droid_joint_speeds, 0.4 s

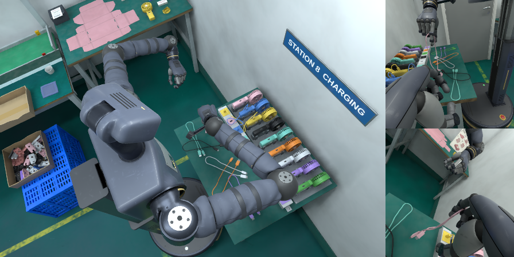R joints 78 11 -101 114 43 -44 35, 351 165 222, 13 15 -98, 12 98 17, 37, tips 15 11 124, 15 83 126, 7 43 75, -10 40 66, -21 39 60. L joints 35 79 -59 74 -43 96 91, 311 448 188, -47 -26 -84, -17 96 -21, 10, tips 17 -30 106, 17 -65 108, 6 -44 74, -10 -40 66, -22 -39 60. Torso joints 814. Base. Camera 151 -355 1224, 11 45 -88, 87 -47 -14

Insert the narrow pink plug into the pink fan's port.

[-0.05, 0.18, 0.04, 0.12, -0.13, -0.09, 0.12, 0.62, 0.000, 0.000, 0.000, 0.000, 0.000, 0.000, -0.002, 0.002, -0.001, 0.000, 0.000, 0.000, 0.000, 0.000, 0.000, 0.02, -0.04, 0.01, -0.02, -0.03, 0.02, 0.02, 0.90, 0.000, 0.000, 0.000, 0.000, 0.000, 0.000, 0.000, 0.000, 0.000, 0.000, 0.000, 0.000, 0.000, 0.000, 0.000, 0.000, 0.000, 0.000, 0.140]
